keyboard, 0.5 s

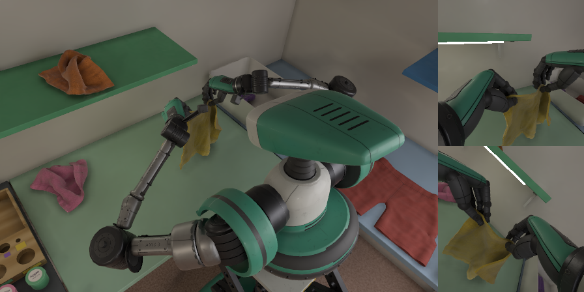R 30 731 906, -29 94 17, -80 -33 49, 0, tips 15 40 123, 21 56 125, 4 56 124, -12 52 122, -27 54 109. L -38 736 846, 38 70 61, 58 33 -75, 0, tips 15 -37 125, 21 -51 126, 4 -50 126, -13 -47 122, -28 -49 109. Base. Camera 1015, 6 72 69, 100 -9 0

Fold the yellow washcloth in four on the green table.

R> x1
